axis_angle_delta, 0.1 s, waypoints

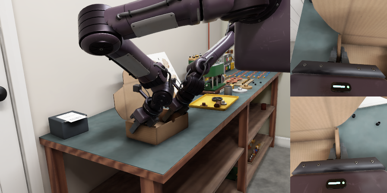R 506 -110 25, 66 0 -75, -1 -100 0, 9. L 505 99 43, 68 0 -73, -1 -100 0, 10. Base. Camera -139 782 397, 63 -74 -24, -77 -64 -6

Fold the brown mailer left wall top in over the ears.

right position: -0.1 0.0 -1.1; rotation: -0.25 -0.94 0.22 2.2; gripper: 0.6
left position: 0.3 0.0 -0.8; rotation: 0.38 0.82 0.42 0.3; gripper: 0.9
base: 0.0 0.0 0.0
